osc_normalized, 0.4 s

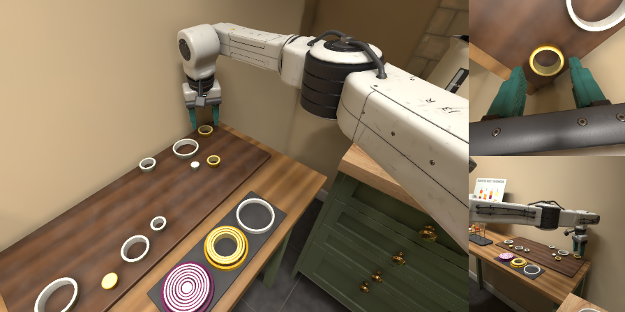R 1008 -145 57, 9 -4 -100, 40 92 0, 55. Base. Camera 507 143 459, 56 -45 -69, -63 -78 0

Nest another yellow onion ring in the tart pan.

[0.006, 0.004, -0.085, 0.000, 0.000, 0.000, -0.16, 0.000, 0.000, 0.000]
